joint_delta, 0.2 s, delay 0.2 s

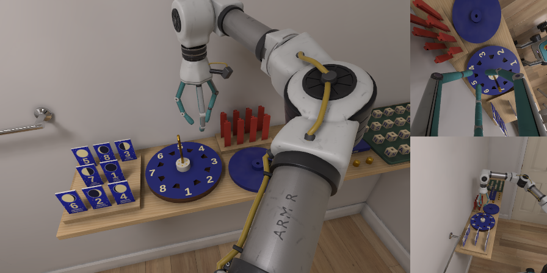R joints 130 49 -116 62 -72 94 75, 675 -378 165, 4 1 -100, -43 90 -1, 37, tips 0 -24 200, 22 12 199, -22 13 199. Torso joints 216. Base. Camera 101 -262 592, 75 -17 -64, -27 -96 -7

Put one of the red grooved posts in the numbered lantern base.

R435455494259497528311499t500500500i499500500m501499500 B500500500
